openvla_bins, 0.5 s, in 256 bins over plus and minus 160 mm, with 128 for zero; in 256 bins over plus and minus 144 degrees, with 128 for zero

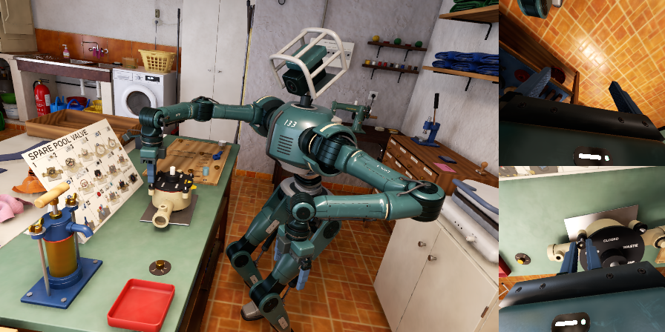R -331 39 1024, -12 91 39, -6 -40 92, 16. L 111 295 854, -12 92 38, 43 40 -81, 110. Base. Camera 1437, 12 -92 -38

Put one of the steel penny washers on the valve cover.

127 140 133 128 128 128 31 128 128 128 128 128 128 255 128 128 128
